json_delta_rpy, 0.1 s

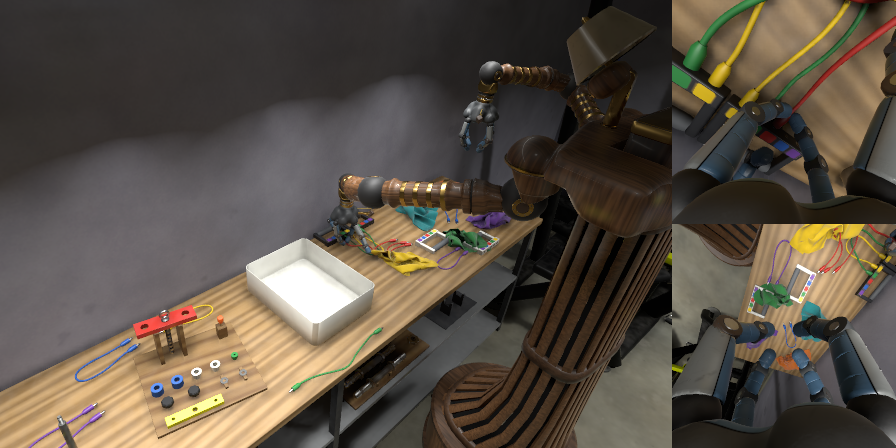R 535 -126 487, 0 0 -100, 98 -20 0, 44, tips 0 -32 178, 31 0 179, 0 31 178, -32 0 179. L 806 282 20, -1 1 -100, -99 -14 1, 162, tips 0 147 155, 10 12 177, 0 -34 132, -12 11 180. Base. Camera -479 1331 1170, 66 -52 -54, -59 -81 5

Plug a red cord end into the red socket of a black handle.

{}
